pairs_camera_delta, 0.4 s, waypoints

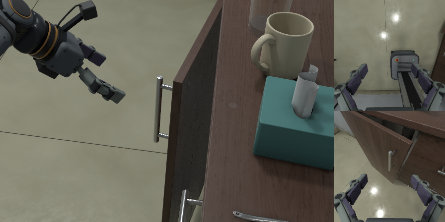R -102 -59 1007, 65 36 66, 37 62 -70, 106. L -746 -159 935, -6 76 64, 99 13 -6, 106. Camera 1366, 6 -76 -64

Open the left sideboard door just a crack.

R: position x=+1 y=+2 z=+0 | L: position x=+0 y=+0 z=+0 rotation rx=+0.1 ry=+0.0 rz=+0.0
